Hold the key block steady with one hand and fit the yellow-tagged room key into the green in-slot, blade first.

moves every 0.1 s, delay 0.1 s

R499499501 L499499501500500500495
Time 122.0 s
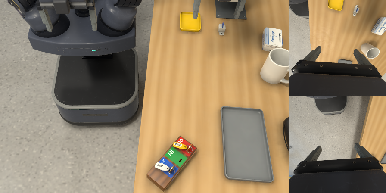C557 R452641395500600500600500503110e402608450 L553647415500600500600500503110e515603481

R499499501500509500500 L499499497499501500500
R499499501500524500500 L499499491497502501491
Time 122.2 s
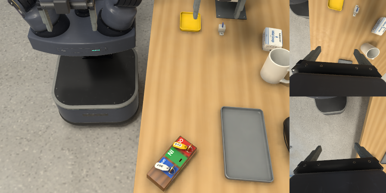C557 R452641395500600500600500502110e402608450 L553646415500600500600500503110e515603481

R499500501500539500500 L498500483495504502500
R499500501500549500493 L497501478494505502495
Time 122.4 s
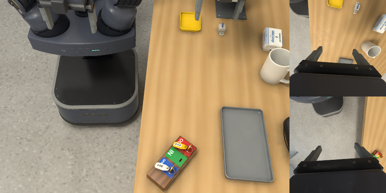C557 R452641395500600500598500481110e403608450 L553646412499600498600501501101e515604481

R502501497500543498500 L497501474494505502500
R506503491500527494493 L497500474493506502495
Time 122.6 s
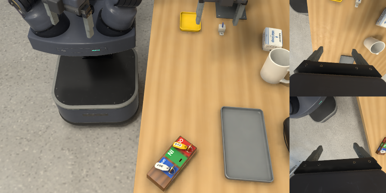C557 R452641395500600500586500448103e404608451 L552647407497600494600503497096e516604478

R511505483500515490500 L497501473493506502500
R515507477500512487493 L497501474493506502495
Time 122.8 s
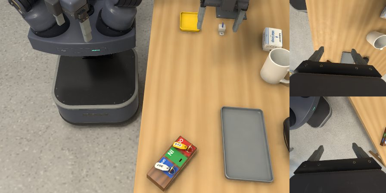C557 R454642392505600500577496436096e404608450 L552647401495599489600504493091e517605475

R517509474500513486500 L497501474493505502500
R517509473500514485493 L497501475493505502495
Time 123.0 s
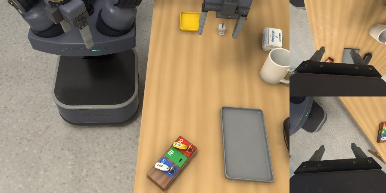C557 R457644387514599499570490429089e404610448 L552648396493599485599505488086e518606472

R518509473500514485500 L496502474493506502500
R517508473500514485493 L496502474493506503495
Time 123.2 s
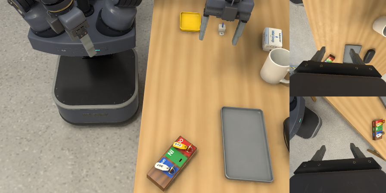C557 R461646381524597498561483423082e404612445 L551648390491598480599506485081e518608469

R518509472500514485500 L496503474492506503500
R517509473500514485494 L496503475492505502496
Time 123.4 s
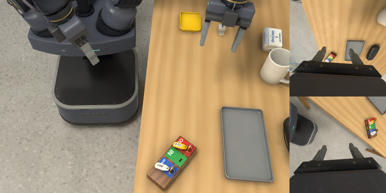C557 R465648376534594495551478417075e403613442 L551649385488596476598507480076e520609466

R517509474500514485500 L496503475493505502500
R517509473499514485493 L496504475493506502495
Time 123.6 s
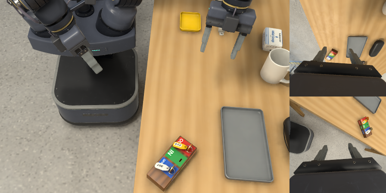C557 R469650370542590492540473412069e403615440 L550650380486595472597507476072e521610464

R517509473499514485500 L496504475493506502500
R517509473500514485493 L496504476493506502495
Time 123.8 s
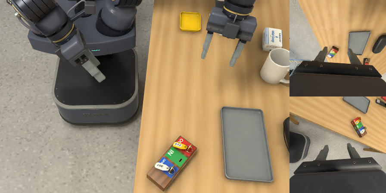C557 R472652364550585487528470409062e402616438 L550651374483593468595508471067e522613461

R516510473500514485500 L495505475493505502500
R516511472500514485493 L495506475493506503495
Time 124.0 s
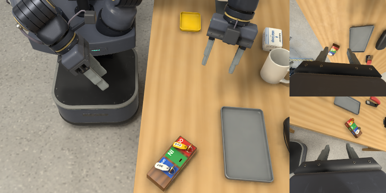C557 R476654359557580482516468407055e402617436 L549652369480591464594508467062e523615458

R515510473500514485500 L495507476493506503500
R516510474500514485493 L495508477493506502496
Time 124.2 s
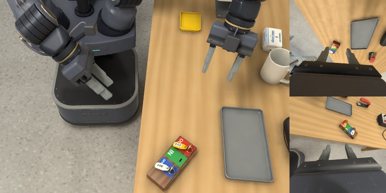C557 R480656353563574477503467405048e402619434 L548653364476589461592508463057e524617454

R515511474499514485500 L494508477492505502500
R515512474499514485493 L494508477492505502495
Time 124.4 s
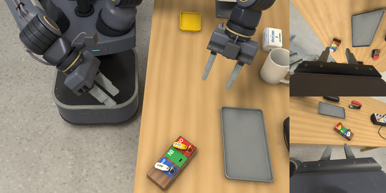C557 R483659347568567470490468406041e402620433 L547655359474587458591508459053e525620452

R515512474500515485500 L494510478493505502500
R515512475500514486494 L494511479493506502495
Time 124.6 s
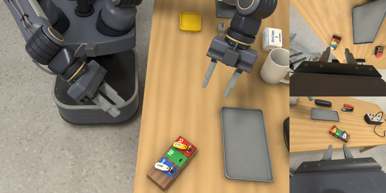C557 R486661342571560463477469407034e403622431 L546657354471584454589507455048e526622449

R514513475500514486500 L494512480493506502500
R513514475500514485493 L493512480493506503495
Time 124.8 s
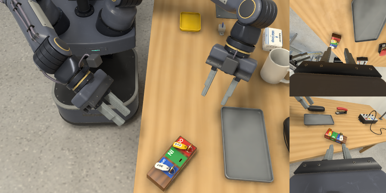C557 R490664336573553456466473410028e404625429 L545660349467581452587506451043e528625447

R513515475500514485500 L492514481493505503500
R513515477499514485493 L492515482493505502496
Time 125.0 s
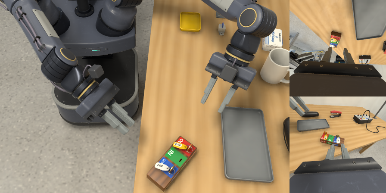C557 R493667331573545449454478414021e406628426 L544663345463578450585505447038e529628444

R513515477499515485500 L492516485493506502500
R513516478500514486494 L492516486493506502495
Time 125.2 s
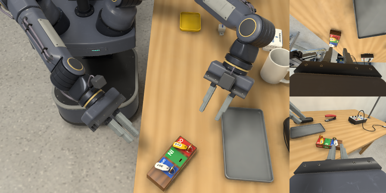C557 R495671326572538442444483419014e407633424 L543666341461575447583504444034e530631442

R512517480500513486500 L492517487493505502500
R510516483500512487494 L493516490494505502495
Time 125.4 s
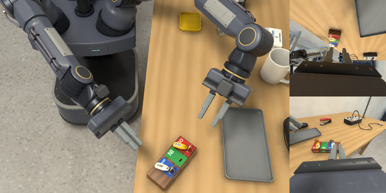C557 R498674321569531435435489425006e410638421 L541670338457572445580502440029e531633441

R507514486500511489500 L493514493495504502500
R506511490500509491500 L495511495496503502500
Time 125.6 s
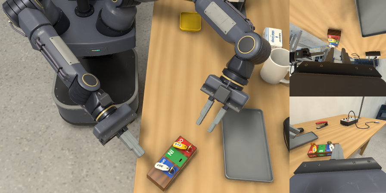C557 R500678318566525429428495431000e412643418 L540673336454569444578501437024e532635440

R503506495499505494500 L496506498497502501500
R500502498
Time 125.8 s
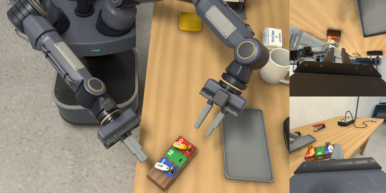C557 R502680316563522426424500435000e413648417 L539676335452567443577500436024e533637439

R499500500
R499499501500500500500
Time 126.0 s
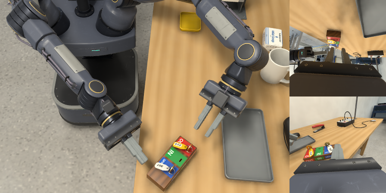C557 R502680315563521425423500436000e412650416 L539676335452567443576500435024e533637440

R500499502 L499499501
hold
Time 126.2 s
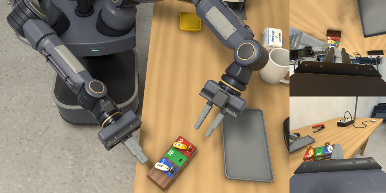C557 R502681315563521425423500436000e413650416 L539676335452567443576500435024e533637440

hold
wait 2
R497498502 L498498502
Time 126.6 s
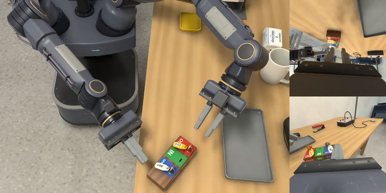C557 R502680315563521425423500436000e413650416 L539676335452567443576500435024e533637440

hold
hold
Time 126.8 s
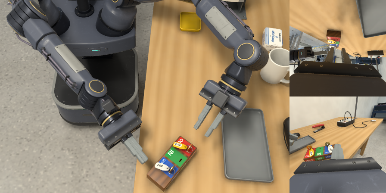C557 R502680315563521425423500436000e413650416 L539676335452567443576500435024e533637440

hold
R503506499 L497504501
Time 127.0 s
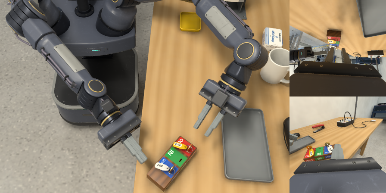C557 R501680315563521425423500436000e412650416 L539676335452567443576500436024e533637440

R506512496 L496510500500500500497
R508517493 L495515499
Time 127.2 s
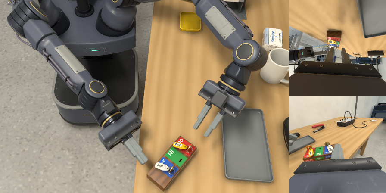C557 R502682315563521425423500436000e413651416 L538677335452567443576500435024e533637440

R507516492500501500500 L495515498
R506514493 L494512497
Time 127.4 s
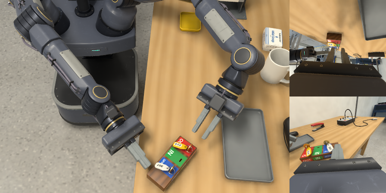C557 R504686313563521425423500436000e416655415 L538681335452567443576500435021e534637440

R505508496 L495508497501500500500
R502504498 L496504498
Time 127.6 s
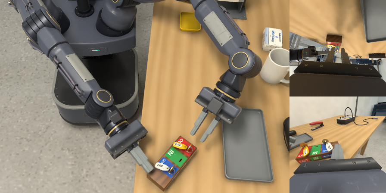C557 R506688311562521425423500436000e421659416 L537683334452567443576500435021e534638440

R500502501
hold
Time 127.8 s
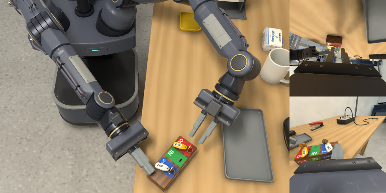C557 R506688311562521425423500436000e423661417 L536684333452567444576501435021e534639439

L499499501
hold
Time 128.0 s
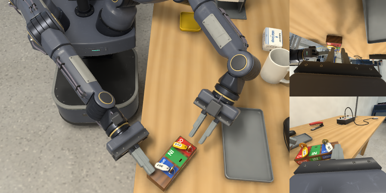C557 R506688311562520425423500436000e423661417 L536684333452567444576501435021e534639438

hold
L497503498499500500497
L494507495499500500495
L493508493
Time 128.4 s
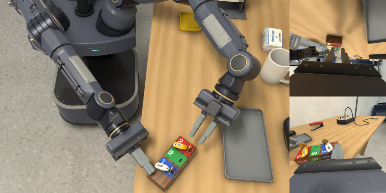C557 R506688311562520425423500436000e423662417 L536684333452567443576500435021e534639438

L494506494500500499496
L495504496
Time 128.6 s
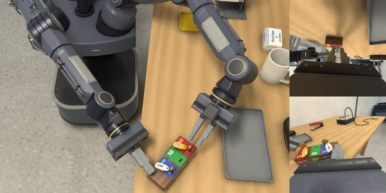C557 R506688311562520424423500436000e423662417 L534686331452567443576500435016e533640437

L496503498500500500500
hold
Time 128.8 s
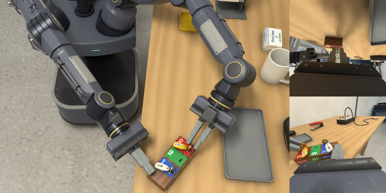C557 R506688311562520424423500436000e423662417 L534688330452567443576500435014e533641436

L499500500
hold
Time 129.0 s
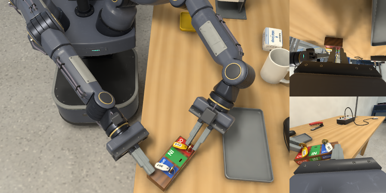C557 R506688311562520424423500436000e423662417 L533688330452567443576500435014e533641436

L499499501500500500487
hold
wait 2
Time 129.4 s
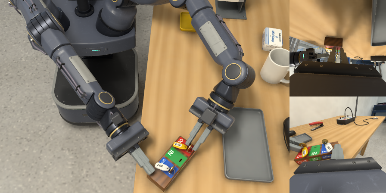C557 R506688311562520424423500436000e423662417 L533688330452567443576500435014e533641436

hold
hold
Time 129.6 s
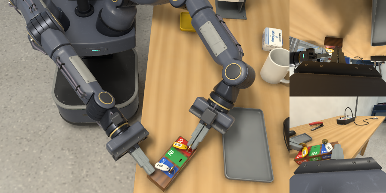C557 R506688311562520424423500436000e423662417 L533688330452567443576500435002e533641436

hold
hold
L499494501
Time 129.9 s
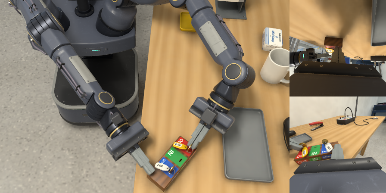C557 R506688311562520424423500436000e423662417 L533688330452567443576500435001e533641436

L499489501
L499485501
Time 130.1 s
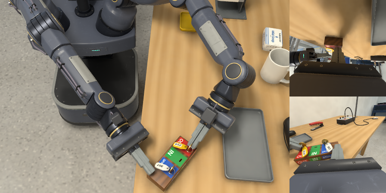C557 R506688311562520424423500436000e423662417 L533687330452567443576500435001e533641436

L499484501
L499484501
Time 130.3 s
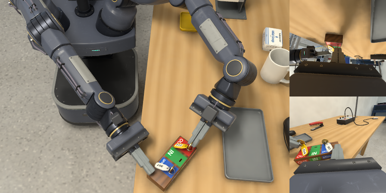C557 R506688311562520424423500436000e423662417 L533684330452567443576500435001e532641436

L498486500
L497489498
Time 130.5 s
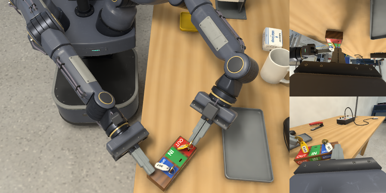C557 R506688311562520424423500436000e423662417 L533681330452567443576500435001e532640436

L494492495
L490494491
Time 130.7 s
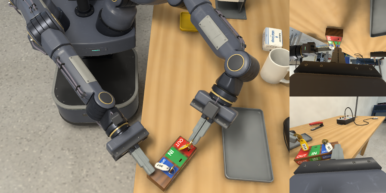C557 R506688311562520424423500436000e423662417 L533679329452567443576500435001e531640435

L488497488
L488501487
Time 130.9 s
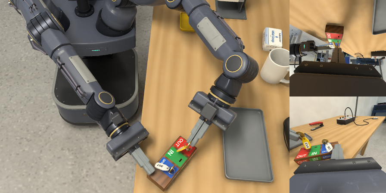C557 R506688311562520424423500436000e423662417 L531678327452567444576500435001e530641433

L489503489
L492504493
